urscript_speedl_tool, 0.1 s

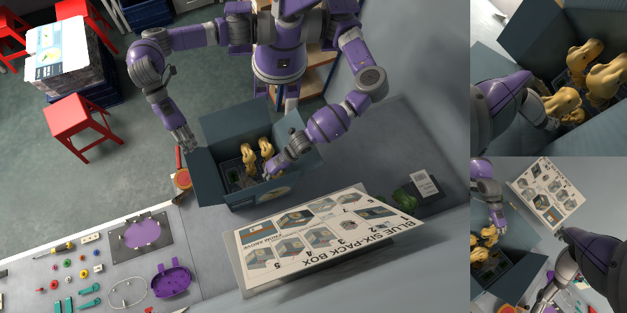R -234 782 372, 0 99 -17, 57 -14 -81, 96, tips 15 -36 106, 21 130 107, 4 130 109, -13 131 104. L 90 1078 316, 14 98 -14, 94 -9 33, 48, tips 15 -13 124, 21 -73 125, 3 -78 125, -12 -70 122. Base. Camera 2097, -7 94 34, 100 8 0

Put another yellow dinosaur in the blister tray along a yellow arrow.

speedl(in_tool([0.000, 0.000, 0.000, 0.00, 0.00, 0.00]), a=5) # right
rq_move(0) # right
set_thumb([0.000, 0.000, 0.000]) # right
set_index([0.000, 0.000, 0.000]) # right
set_middle([0.000, 0.000, 0.000]) # right
set_ring([0.000, 0.000, 0.000]) # right
speedl(in_tool([0.011, -0.004, 0.029, 0.00, 0.00, 0.00]), a=5) # left
rq_move(168) # left
set_thumb([0.000, 0.000, 0.000]) # left
set_index([0.000, 0.000, 0.000]) # left
set_middle([0.000, 0.000, 0.000]) # left
set_ring([0.000, 0.000, 0.000]) # left
set_base([0.000, 0.000, 0.00])
